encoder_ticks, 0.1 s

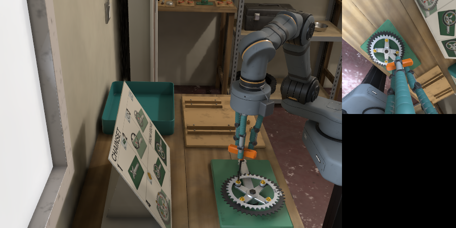R joints 38 -89 24 75 -29 97 -72, 426 203 169, 0 1 -100, 100 5 0, 27. Torso joints 678. Base. Camera 652 1112 799, -2 -87 -49, -100 1 2
2478,1039,2316,2904,1716,3151,1233,27,678,0,0,2048

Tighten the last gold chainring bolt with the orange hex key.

2483,1033,2325,2895,1716,3155,1511,0,678,0,0,2048
